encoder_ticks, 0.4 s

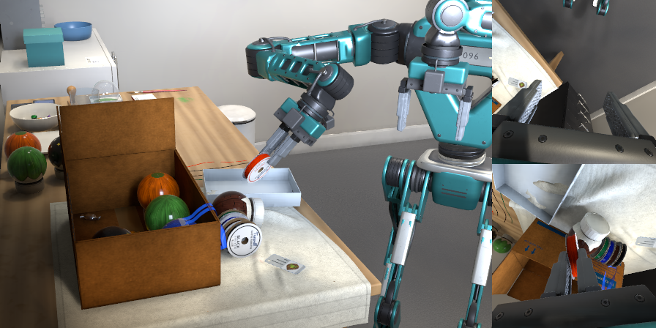R joints 75 59 -77 119 45 -106 61, 469 -341 158, 39 -51 -77, 26 86 -44, 15. L joints 110 6 -91 71 -71 97 -114, 472 -20 280, 0 0 -100, 0 100 0, 94. Torso joints 112. Camera 1571 145 653, -82 -41 -39, -45 89 1
2906,2720,1168,3400,2560,838,2741,15,3300,2117,1011,2854,1235,3156,749,94,112

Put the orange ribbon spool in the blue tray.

2902,2874,1142,3480,2554,860,2526,12,3300,2117,1011,2854,1235,3156,749,94,112
